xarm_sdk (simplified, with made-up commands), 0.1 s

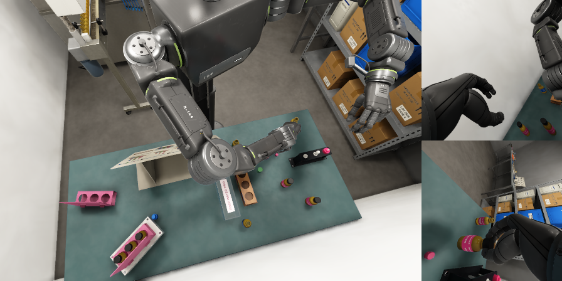R 398 167 119, 38 33 -86, -65 76 0, 18, tips 13 23 104, 20 54 105, 5 53 105, -8 34 48, -18 34 43. L 493 189 367, 25 -37 -89, -61 66 -44, 37, tips 13 -15 104, 20 -64 105, 5 -65 105, -8 -33 55, -18 -33 50. Base. Camera 476 -282 853, -32 20 -93, 56 83 -1
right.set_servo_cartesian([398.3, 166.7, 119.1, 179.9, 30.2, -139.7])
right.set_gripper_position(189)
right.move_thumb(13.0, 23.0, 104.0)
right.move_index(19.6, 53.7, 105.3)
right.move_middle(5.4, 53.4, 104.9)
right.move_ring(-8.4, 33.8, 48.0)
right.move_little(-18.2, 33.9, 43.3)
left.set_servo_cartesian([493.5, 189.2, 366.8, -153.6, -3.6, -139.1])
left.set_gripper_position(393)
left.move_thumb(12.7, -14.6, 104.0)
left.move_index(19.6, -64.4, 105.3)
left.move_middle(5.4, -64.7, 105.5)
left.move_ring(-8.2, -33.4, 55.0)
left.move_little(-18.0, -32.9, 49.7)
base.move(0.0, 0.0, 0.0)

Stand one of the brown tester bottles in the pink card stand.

right.set_servo_cartesian([406.7, 146.2, 148.7, 179.9, 30.2, -140.4])
right.set_gripper_position(34)
right.move_thumb(13.8, 29.9, 102.5)
right.move_index(18.9, 49.0, 104.1)
right.move_middle(5.2, 50.8, 103.3)
right.move_ring(-8.7, 33.2, 48.7)
right.move_little(-17.9, 34.0, 43.1)
left.set_servo_cartesian([493.3, 188.9, 367.0, -153.6, -3.6, -139.1])
left.set_gripper_position(399)
left.move_thumb(12.5, -14.4, 104.0)
left.move_middle(5.4, -64.9, 105.5)
left.move_ring(-8.3, -33.5, 55.0)
left.move_little(-17.8, -33.0, 49.4)
base.move(-0.1, -0.1, 0.0)
